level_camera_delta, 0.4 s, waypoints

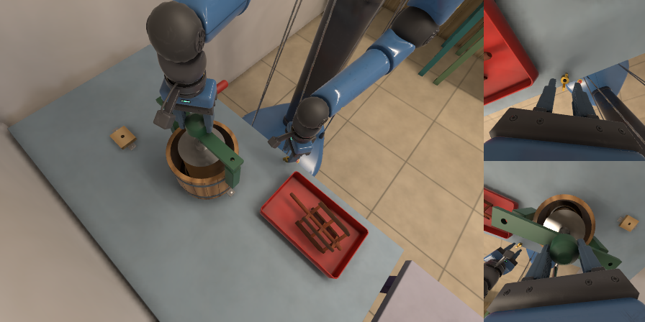R -81 450 298, 0 100 0, -99 0 14, 51. L 195 681 343, 0 100 0, -21 0 98, 33. Base. Camera 739, 4 91 42, 100 -5 0

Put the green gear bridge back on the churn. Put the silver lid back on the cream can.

R502502502501499499490 L500500501 B500500500
